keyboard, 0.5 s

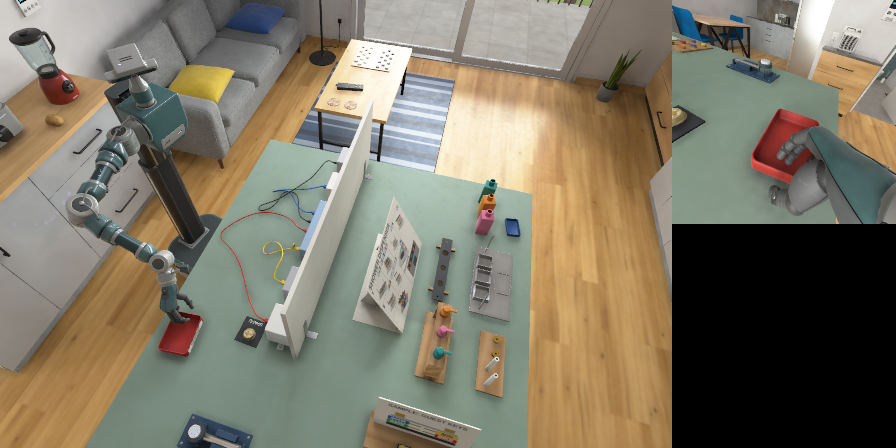R -569 1402 636, 40 91 -9, -21 0 -98, 37, tips 15 21 124, 24 73 125, 6 73 125, -10 40 66, -22 39 60. Base. Camera 2289, -1 80 60, 100 1 0

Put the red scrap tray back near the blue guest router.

> a1 f5 x1
